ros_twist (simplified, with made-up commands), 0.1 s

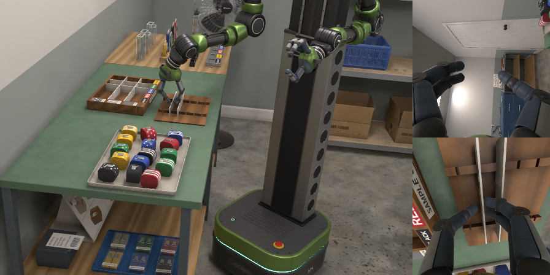R 426 -308 37, -7 9 -99, -59 80 11, 12, tips 0 -15 145, 12 14 146, -12 14 146. L 441 221 349, 99 -6 16, 17 11 -98, 55, tips 0 37 135, 12 -35 135, -12 -36 136. Base. Camera 1850 1063 845, -69 -57 -44, -66 75 7

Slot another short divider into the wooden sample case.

right_twist: {linear: {x: 0.000, y: 0.000, z: 0.000}, angular: {x: 0.00, y: 0.00, z: 0.00}}
right_gripper: {position: 0.005}
right_thumb: {thumb_x: 0.000, thumb_y: 0.021, thumb_z: 0.000}
right_index: {index_x: 0.000, index_y: -0.020, index_z: 0.000}
right_middle: {middle_x: 0.000, middle_y: -0.021, middle_z: 0.000}
left_twist: {linear: {x: 0.000, y: 0.000, z: 0.000}, angular: {x: 0.00, y: 0.00, z: 0.00}}
left_gripper: {position: 0.055}
left_thumb: {thumb_x: 0.000, thumb_y: 0.000, thumb_z: 0.000}
left_index: {index_x: 0.000, index_y: 0.000, index_z: 0.000}
left_middle: {middle_x: 0.000, middle_y: 0.000, middle_z: 0.000}
cmd_vel: {linear: {x: 0.000, y: 0.000}, angular: {z: 0.00}}
